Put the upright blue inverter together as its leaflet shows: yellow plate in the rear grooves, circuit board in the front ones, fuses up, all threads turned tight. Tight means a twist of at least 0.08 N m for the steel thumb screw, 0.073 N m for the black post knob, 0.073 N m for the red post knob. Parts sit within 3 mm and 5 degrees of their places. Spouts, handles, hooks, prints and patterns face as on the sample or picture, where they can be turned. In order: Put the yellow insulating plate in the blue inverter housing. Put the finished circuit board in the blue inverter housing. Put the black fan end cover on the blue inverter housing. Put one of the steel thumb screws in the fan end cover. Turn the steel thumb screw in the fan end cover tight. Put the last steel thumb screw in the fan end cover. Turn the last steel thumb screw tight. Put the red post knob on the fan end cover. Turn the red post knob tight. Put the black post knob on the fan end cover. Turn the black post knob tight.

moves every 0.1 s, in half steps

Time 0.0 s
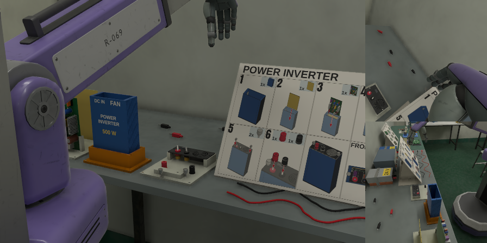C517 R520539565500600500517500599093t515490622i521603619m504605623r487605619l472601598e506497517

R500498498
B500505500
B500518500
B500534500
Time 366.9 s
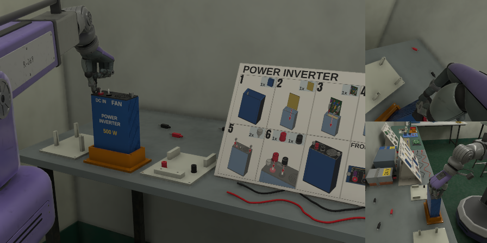C517 R436577598501600500527500596000t518542621i520553620m506535582r492530576l483532565e430529545

Rt502510495i499495498
hold
Rt499506497i499498499
Rt498497499i498507501
Rt498492501i497513502
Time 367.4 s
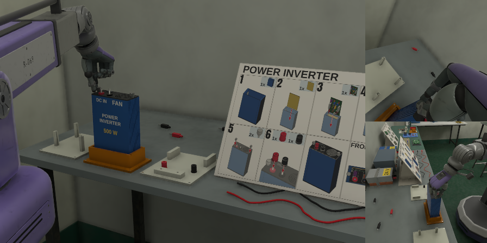C517 R437577598501600500527500596000t518541620i517557621m506535582r492530576l483532565e430529545

hold
Ri499506501
Rt499498500i501502500
Rt498499500
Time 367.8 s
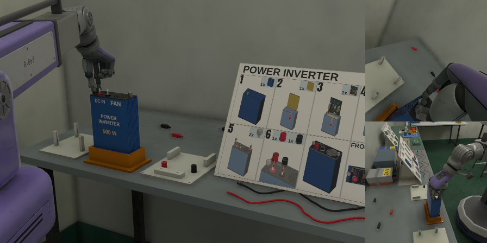C517 R437577598501600500527500596001t516534622i516566623m506535582r492530576l483532565e431529545

Rt500500501i499500500
Rt500499500i499499500m500501502r500500501l500500503
Rt500497500i500497500m500501503r500501502l499501505
Rt499497500i500498500m500501503l499501505
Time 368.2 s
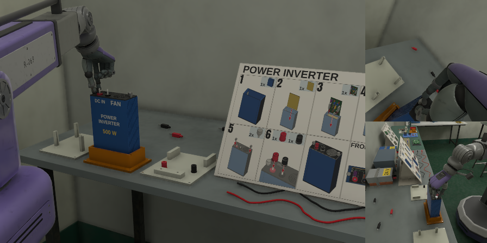C517 R437577598501600500527500596002t516532622i516564623m506536584r492531577l482532569e431529545

Rt499504500i500501500m500501503
Ri500498500
Rt500505500i501496500
Rt500504500i500497500
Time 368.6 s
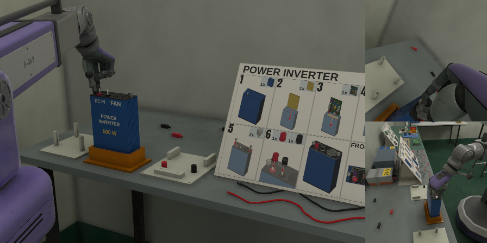C517 R437577598501600500527500596000t515537622i516563622m506536587r492531578l482533570e430529545

Rt500504500i500501500
Rt500502499i500497500
Rt501505497i501492498m500499498r500499498l501500499
Rt501510495i502488497m500498496r500499496l501499496
Rt501511495i502488497m500498496l502499496
Rm500498496r500499496l502499496
Rm500498496r500499496l501500496
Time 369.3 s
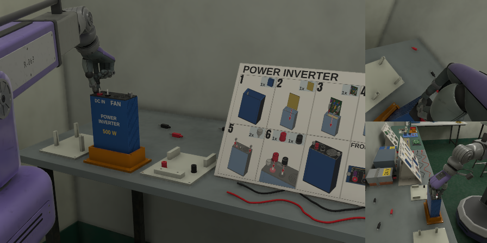C517 R437577598501600500527500596000t515538621i516561622m506535583r492530574l483531566e430529545

Rm500499496r500499496l501499496
Rm501499496r500499496l501499496
Rm501499496r500499496l501500496
Rm500499496r500499496l500500497
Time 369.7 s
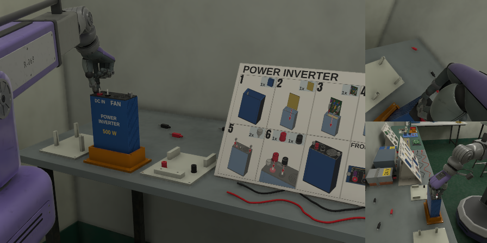C517 R437577598501600500527500596000t515538621i516561622m507533578r492529570l484531560e430529545

Rm500499496r500499496l500500498
Rm500499496r500500496l500500498
Rm500499496
hold
